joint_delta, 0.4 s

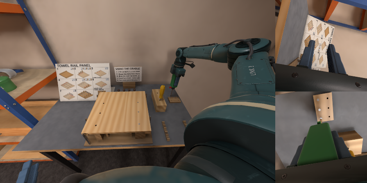R joints -54 116 31 62 116 -76 -78, 454 -586 172, -1 1 -100, -90 43 2, 42. L joints 20 65 -82 130 -65 -74 22, 395 236 111, 100 -2 -2, 2 1 100, 26. Torso joints 362. Base. Head -32 38. Camera 102 -45 542, 67 -42 -62, -53 -85 0

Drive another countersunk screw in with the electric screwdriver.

R508504475503517516789490 L501499500500501500498500 B500500500
